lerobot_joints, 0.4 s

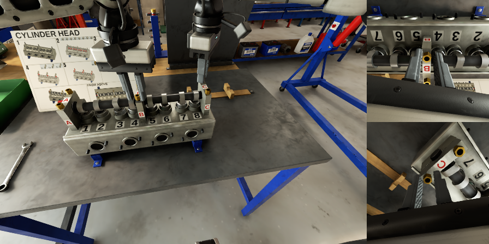R joints 113 26 -107 78 -69 89 169, 512 -134 205, 0 0 -100, -86 51 0, 21. L joints 106 22 -92 90 -75 93 -124, 449 53 205, 1 0 -100, 22 98 0, 21. Torso joints 379. Base. Head -9 46. Camera 120 -13 433, 68 -11 -72, -16 -99 0
{"right_j1.pos": 112.8, "right_j2.pos": 26.1, "right_j3.pos": -106.7, "right_j4.pos": 77.7, "right_j5.pos": -68.9, "right_j6.pos": 88.5, "right_j7.pos": 169.0, "right_grip.pos": 19, "left_j1.pos": 106.1, "left_j2.pos": 21.6, "left_j3.pos": -92.4, "left_j4.pos": 89.7, "left_j5.pos": -75.4, "left_j6.pos": 93.3, "left_j7.pos": -124.4, "left_grip.pos": 19, "t1.pos": 378.6, "forward.pos": 0.0, "left.pos": 0.0, "turn_left.pos": 0.0, "pan.pos": -9.2, "tilt.pos": 46.1}

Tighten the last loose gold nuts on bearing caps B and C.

{"right_j1.pos": 111.2, "right_j2.pos": 26.6, "right_j3.pos": -104.1, "right_j4.pos": 77.8, "right_j5.pos": -70.8, "right_j6.pos": 90.0, "right_j7.pos": 145.0, "right_grip.pos": 19, "left_j1.pos": 107.2, "left_j2.pos": 21.3, "left_j3.pos": -93.8, "left_j4.pos": 89.6, "left_j5.pos": -74.5, "left_j6.pos": 92.5, "left_j7.pos": -100.1, "left_grip.pos": 19, "t1.pos": 378.8, "forward.pos": 0.0, "left.pos": 0.0, "turn_left.pos": 0.0, "pan.pos": -9.2, "tilt.pos": 46.1}
